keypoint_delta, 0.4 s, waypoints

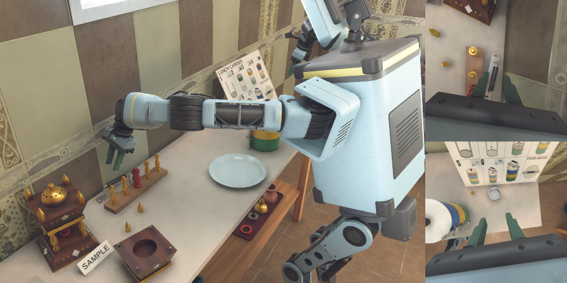R 359 552 1526, -23 93 27, 46 -14 88, 42. L -346 712 1014, -35 93 -15, -73 -16 66, 32. Base. Camera 846, 0 52 85, 100 0 0

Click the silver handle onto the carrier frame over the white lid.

R500500500 L482591509504502499503500498
